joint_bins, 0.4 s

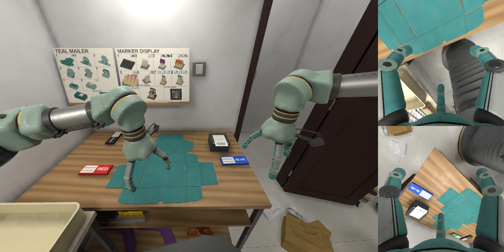R joints -19 126 24 117 -85 90 100, 378 -359 240, 0 0 -100, 0 100 0, 142, tips 0 -82 147, 71 41 147, -71 41 147. L joints 104 25 -84 110 -116 115 -45, 434 58 211, 5 -4 -100, -7 -100 4, 122, tips 0 69 147, 60 -35 147, -60 -35 147. Torso joints 280. Base. Head -12 30. Camera 114 -20 559, 84 -18 -51, -21 -98 0

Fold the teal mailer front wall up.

128 128 128 128 128 128 128 255 128 128 128 128 128 128 128 128 128 93 145 119 170 93 98 149 171 128 122 128 118 134 128 138 134 128 128 128 128 128 128 128
